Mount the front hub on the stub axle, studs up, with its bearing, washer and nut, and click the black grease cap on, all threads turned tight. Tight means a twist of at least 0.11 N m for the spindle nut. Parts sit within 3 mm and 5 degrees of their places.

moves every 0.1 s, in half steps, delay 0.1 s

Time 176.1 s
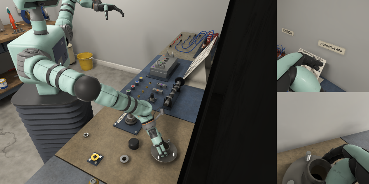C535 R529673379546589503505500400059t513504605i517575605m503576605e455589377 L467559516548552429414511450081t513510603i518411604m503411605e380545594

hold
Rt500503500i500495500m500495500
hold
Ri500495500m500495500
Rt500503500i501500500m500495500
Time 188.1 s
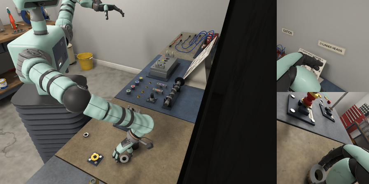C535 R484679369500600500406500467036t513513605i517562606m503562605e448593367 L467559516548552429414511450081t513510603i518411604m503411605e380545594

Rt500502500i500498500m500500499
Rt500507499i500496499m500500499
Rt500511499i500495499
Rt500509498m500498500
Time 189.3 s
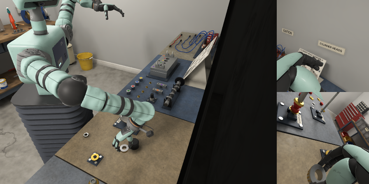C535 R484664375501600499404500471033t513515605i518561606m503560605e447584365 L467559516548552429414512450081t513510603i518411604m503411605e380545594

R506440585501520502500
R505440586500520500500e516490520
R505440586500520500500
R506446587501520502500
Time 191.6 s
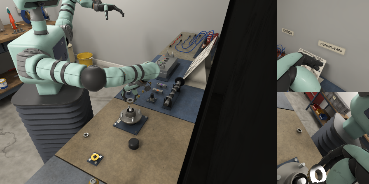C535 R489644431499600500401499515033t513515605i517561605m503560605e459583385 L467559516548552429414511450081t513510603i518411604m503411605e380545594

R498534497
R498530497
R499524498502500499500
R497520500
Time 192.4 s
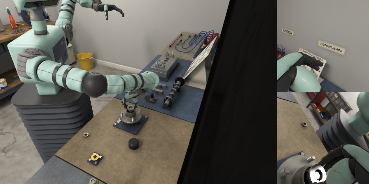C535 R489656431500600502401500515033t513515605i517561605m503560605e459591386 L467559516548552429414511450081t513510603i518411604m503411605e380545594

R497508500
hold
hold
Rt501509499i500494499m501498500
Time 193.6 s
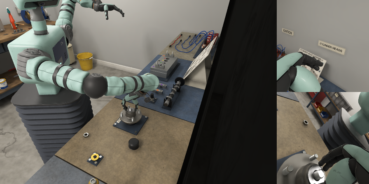C535 R489659431500600502401500515041t513511605i518565606m503564605e459592386 L467559516548552429414511450081t513510603i518411604m503411605e380545594

hold
R499496498t500501500m500501500
R499492498
R499490498497500500500
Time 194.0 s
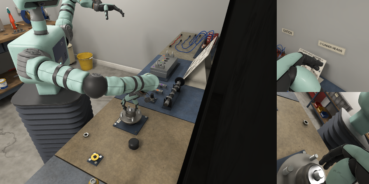C535 R489658431500600502401500515044t513511605i518567606m503568605e459592386 L467559516548552429414511450081t513510603i518411604m503411605e380545594

R498484497
R498482497497500500500
R499486498
hold
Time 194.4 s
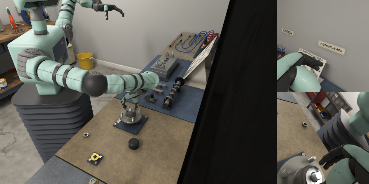C535 R489656430500600500401500515043t513511605i518567606m503567605e460590386 L467559516548552429414511450081t513510603i518411604m503411605e380545594

hold
R497498500
Rt500503500i500497500m500498500
Rt500509500i500491500m500492500
Rt500512500i500488500m500488501
Rt500504499i500497499m500499500
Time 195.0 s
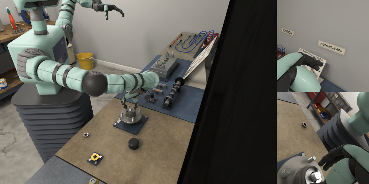C535 R489656430500600500401500515033t513516605i518562606m503563605e460590386 L467559516548552429414511450081t513510603i518411604m503411605e380545594

Rt500501500i500498500m500499500
Rt500501500i500499500m500499500
Rt500505499i500495499m500495499
Rt500502500i500498500m500498500
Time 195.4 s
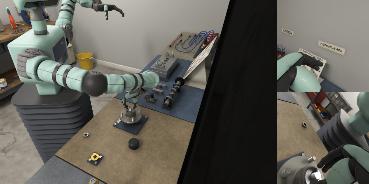C535 R489656430500600500401500515025t513520605i518557605m503559606e460590386 L467559516548552429414511450081t513510603i518411604m503411605e380545594

Rt500501500i500499500
Rt500504499i500498500m500499500
Rt500501500i500499500m500499500
Rt500504499i500497499m500498499
Rt500499500i500501500m500498500
R497500500t500502500i500498500
Rt500505499i500496500m500498500
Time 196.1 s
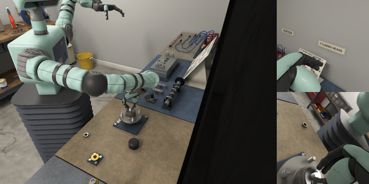C535 R489656430500600500401500515017t513525604i518554605m503555605e460590386 L467559516548552429414511450081t513510603i518411604m503411605e380545594

R499500498t500499500i500501500m501500500
R499502498t500497501
R497506500m500501500
R497510500
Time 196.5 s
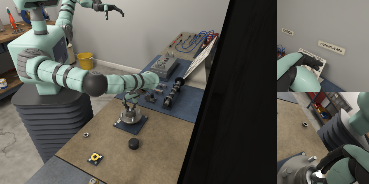C535 R489657430500600500401500515017t513525604i518554605m504555605e460591386 L467559516548552429414511450081t513510603i518411604m503411605e380545594

R499512498
R498512497
R496518498
R498524497i500500501
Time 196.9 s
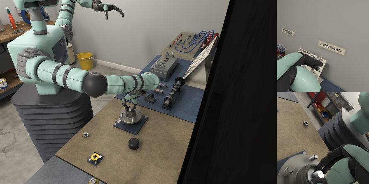C535 R489658431501600500401501515019t513523604i518555605m503555605e460592387 L466559517548551429414512450081t513510603i518411604m503411605e380545594

Ri500501501
hold
R500518497m500500501
R500510497t499502500i500503501
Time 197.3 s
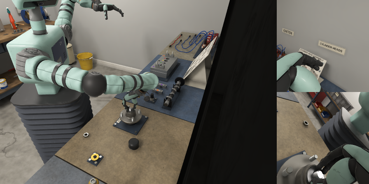C535 R489658431501600500401501515019t513522605i518554605m503555605e460592387 L466559517548551429414512450081t513510603i518411604m503411605e380544594

R499502496
R499496496m500500501
R498494497500500500500
hold
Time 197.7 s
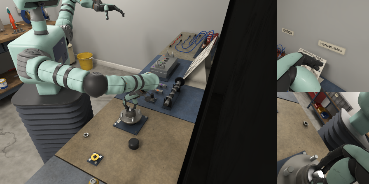C535 R489658430500600500401500515019t512524604i518556606m503555606e460591387 L467559517548552429414511450081t513510603i518411604m503411605e380545594

Rt500499500i500499500
Rm500500499
R497494500t500498500i500501500m500502499
R498476501t501492500i500507500m500508500
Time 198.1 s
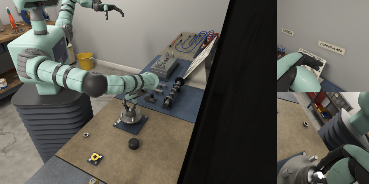C535 R489657430501600500401501515019t512523605i518555606m503555606e460591386 L466559516548552429414512450081t513510603i518411604m503411605e380545594

R495458497499500498500t501487500i500513500m500513500
R483458478498502488500t500483500i500516500m500516500
R466468458498504478500t500482500i500517500m500517500
R454482439496504470500t500486500i500513500m500513500
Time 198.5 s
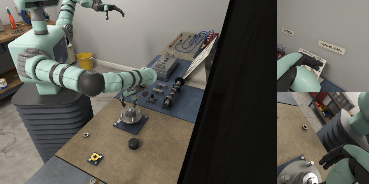C535 R487650427507600499401507516048t513509605i518570606m503570606e458587382 L467559517548552429414511450081t513510603i518411604m503411605e380545594

R448494429495504465500
R446498426495504465500i500503499
R444502427497504467500
R443510422499506480500
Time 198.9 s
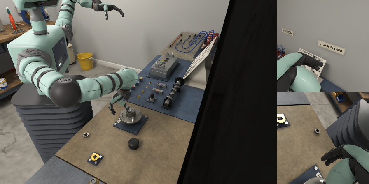C535 R477649412533594495407533518069t513498605i518580606m503580606e443582361 L466559516548552429414512451081t513510603i518411604m503411605e380545595

R444520417501506494500
R444530417502504512500
R447538417506504526500
R450542417506506533500
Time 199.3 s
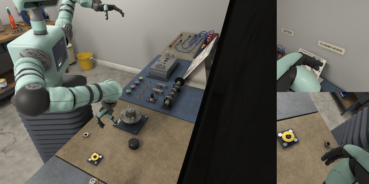C535 R465654393533594495408533522070t513498605i518580605m503580606e425579348 L466559516548552429414512450081t513510603i518411604m503411605e380545594

R451542419506506533500
R455538428504504530500
R460532437503504526500
R470522452503504520500
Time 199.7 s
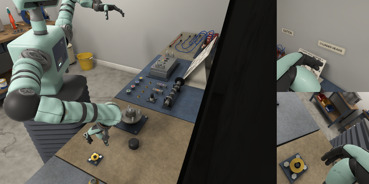C535 R454664376509600499404509527070t513498605i518580605m503580606e419580345 L467559516548552429414511450081t513510603i518411604m503411605e380545594

R479514471501502514500
R489506486
hold
hold
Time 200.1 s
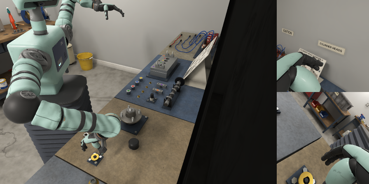C535 R450667370501600500404500528070t513498605i518580605m503580606e419582344 L467559516548552429414512450081t513510603i518411604m503411605e380545594

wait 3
R500498503
hold
hold
R497496502
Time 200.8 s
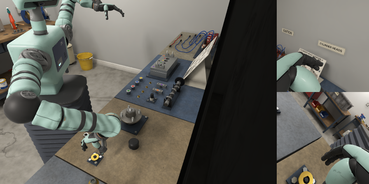C535 R450668371501600500404501528070t513498605i518580605m503580606e419582344 L467559516548552429414511450081t513510603i518411604m503411605e380545594

hold
R498500501t500502500i500496500m500498500
R497512500t500507500i500491500m500492500
R497526500t500511500i500493500m500489500
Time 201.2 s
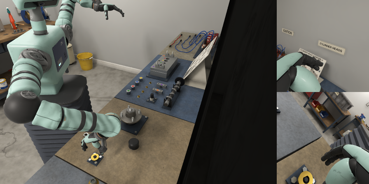C535 R450668371501600500404501528067t513499605i518578605m503579606e419582344 L467559516548552429414512450081t513510603i518411604m503411605e380545594

R498536501t500510500i500494501m500495500
R498536501501500502500t500503499i500495500m500495499
R496530501t500503500
R496520501t500502500
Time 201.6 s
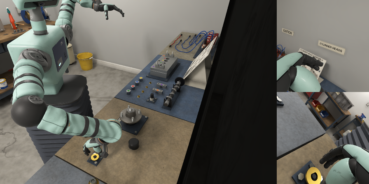C535 R450676371500600501404500528049t513508604i518570605m503570605e421587345 L467559516548552429414511450081t513510603i518411604m503411605e380545594

R498508501t500501500m500499500
R498500501
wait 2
Rt500505500i500495500m500495500
hold
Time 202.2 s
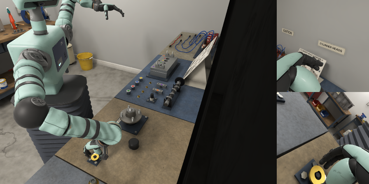C535 R450678371500600501404500528046t513510604i518568605m503569605e422589346 L467559516548552429414511450081t513510603i518411604m503411605e380545594

Rt500505500i500495500m500495500
Rt500504500i500495500m500496500
Rt500504500i500495500m500496500
Rt500504500i500496500m500496500
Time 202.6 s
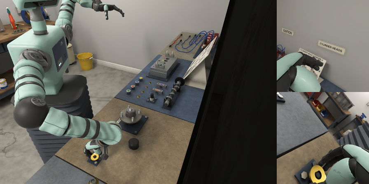C535 R450678371500600501404500528035t513515604i518562605m503563605e422589346 L467559516548552429414511450081t513510603i518411604m503411605e380545594

Rt500499500i500501500m500496500
Ri500501500m500496500
Rt500504499i500497499m500501500
Rt500510498i500494499m500500499
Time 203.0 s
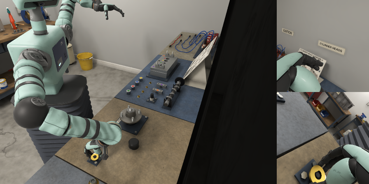C535 R450678371500600501404500528033t513514605i518561605m503559605e422589346 L467559516548552429414511450081t513510603i518411604m503411605e380545594

hold
Rt500508499m500498499
R497488500
R497474500
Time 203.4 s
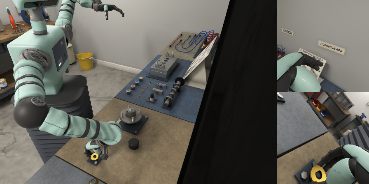C535 R450678371500600501404500528030t513517604i518560605m503560605e422589346 L467559516548552429414511450081t513510603i518411604m503411605e380545594

R501458504500502500500
R503444510500504500500
R510444523500512500500
R523452538498522501500
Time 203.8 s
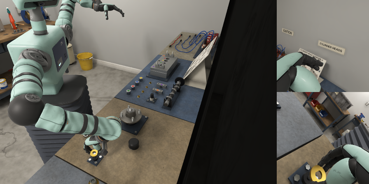C535 R450670372500600500404500530030t513517604i518560605m503560605e420584345 L467559516548552429414512450081t513510603i518411604m503411605e380545594

R533458551498530501500t501507499
R536460558500534500500
R536460561502534499500t501508499i499494499m500497500
R536458561502534499500t501509499i499493499
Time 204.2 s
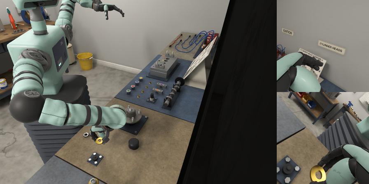C535 R457661382500600499413500549030t513517604i518560605m503560605e422583346 L467559516548552429414511450081t513510603i518411604m503411605e380544594

R536458558500534500500t501510498m500496499
R535460559500534500500
R536462561502536499500
R537462560502536499500
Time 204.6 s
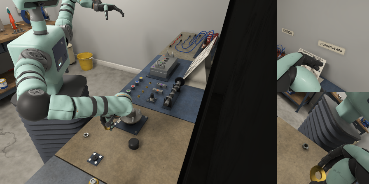C535 R465652395500600499428500570029t513517604i517560605m503560605e426583348 L467559516548552429414512450081t513510603i518411604m503411605e380545594

R537466560502534499500
R537474560502534499500
R535484559502536499500
R535494559500536500500
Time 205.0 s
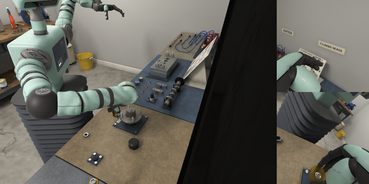C535 R474646409500600500450500586029t513517604i517560605m503560605e431585351 L467559516548552429414511450081t513510603i518411604m503411605e380545594

R536498558500534500500
R537498560502534499500
R534500555502532499500e523510520
R529500549502530499500e523506520
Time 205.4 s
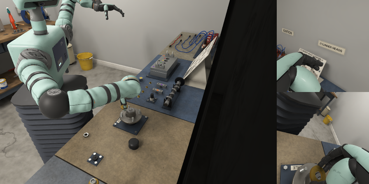C535 R483645422499600500474500597029t513517604i517560605m503560605e437588355 L467559516548552429414511450081t513510603i518411604m503411605e380545594

R523500538500524497500
R514500527500516497500
R507498515499508498500t500508499m501498500
R502498506500504500500t500506499i500495499
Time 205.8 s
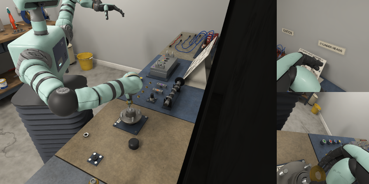C535 R488645431500600500492500600029t513517604i517560605m503560605e441589359 L467559516548552429414511450081t513510603i518411604m503411605e380545594

hold
hold
Rm500498499
hold
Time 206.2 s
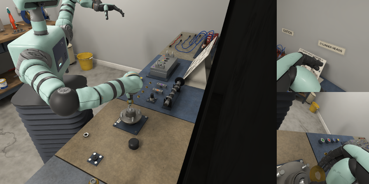C535 R489646432499600500494500600030t513517604i518560605m504560605e441589359 L467559516548552429414511450081t513510603i518411604m503411605e380545594

R496498498
hold
hold
hold
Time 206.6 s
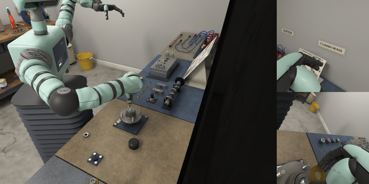C535 R489646431500600500494500600030t513517604i518560605m504560605e441589359 L467559516548552429414511450081t513510603i518411604m503411605e380545594

R499518498500502500500
R500538497501504502500
R500538497501504502500
R499530498501504502500
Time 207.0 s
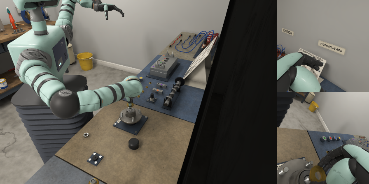C535 R489651431499600501496499600030t513517604i518560605m504560605e441592359 L467559516548552429414511450081t513510603i518411604m503411605e380545594

R497516500
hold
hold
hold
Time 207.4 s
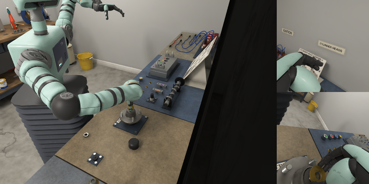C535 R489655431498600501497499600030t513517604i518560605m504560605e441594359 L467559516548552429414511450081t513510603i518411604m503411605e380545594

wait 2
R500502500
R500506500502500499500
R498508501
R497508500
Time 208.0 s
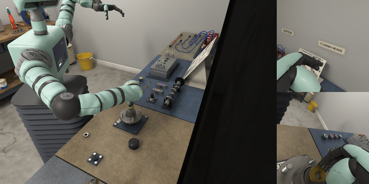C535 R489656431498600502497498600030t513517604i518560605m504560605e441595359 L467559516548552429414511450081t513510603i518411604m503411605e380545594

R497508500500500500500
R498506501
Rt502507499
hold
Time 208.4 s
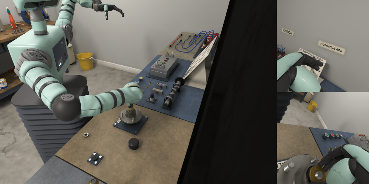C535 R489658431498600502497498600030t513517604i518560605m504560605e441596360 L467559516548552429414511450081t513510603i518411604m503411605e380545594

R497498500
hold
Rt500505499i500496499
R499498498t500502500i500499500m500499500
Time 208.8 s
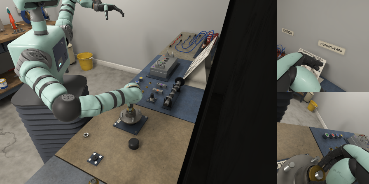C535 R489658431498600502497498600030t514517604i518560605m504560605e441596360 L467559516548552429414511450081t513510603i518411604m503411605e380545594

Rt500499500i500501500m500501500
Rt500499500i500501500m500502500
R497494500t500498500i500502500m500503500
R497478500t500498500i500503500m500503500
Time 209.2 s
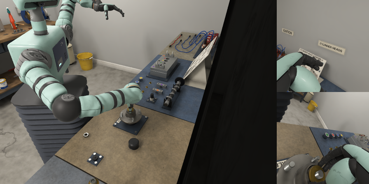C535 R489658431498600502497498600033t514515604i518561605m504561605e441596360 L467559516548552429414511450081t513510603i518411604m503411605e380545594

R497462500t500495500i500507500m500506500
R483456495501496494500t500490500i500511500m500511500
R467458488500492487500t499491500i500511500m500511500
R451472480500488477500i500507500
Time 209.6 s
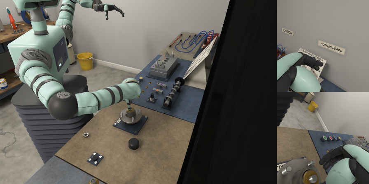C535 R487651430502600502495498600049t514508605i518570606m503570605e440593358 L467559516548552429414511450081t513510603i518411604m503411605e380545594

R436490474500484472500
R431498471499484470500
R431500471498484468500
R428500471496482470500
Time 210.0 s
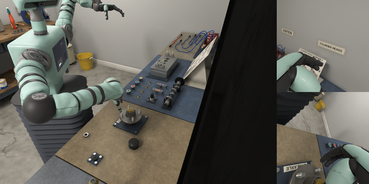C535 R474649424524597503484501599058t513504605i518575606m503575605e427587348 L466559516548552429414512450081t513510603i518411604m503411605e380545595

R425504470494480474500
R418516468492480486500
R416528465491478502500
R423538464491478517500
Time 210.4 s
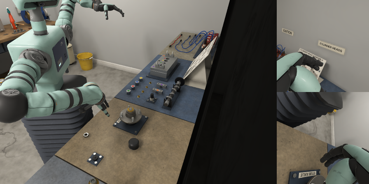C535 R458652417538592503470509595058t513504605i518575606m503575605e412579342 L466559516548552429414511450081t513510603i518411604m503411605e380545594

R431544468491482527500
R436544471492482532500
R439544472493482533500
R444540475495484529500
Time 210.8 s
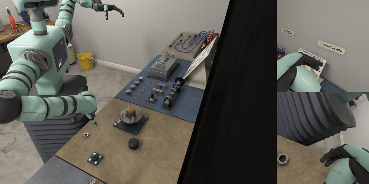C535 R442662410519598502455507589058t513504605i518575606m503575605e408579341 L467559516548552429414511450081t513510603i518411604m503411605e381545594

R450534479497486525500
R462522484498490520500
R476514489497494512500
R486506496498496507500
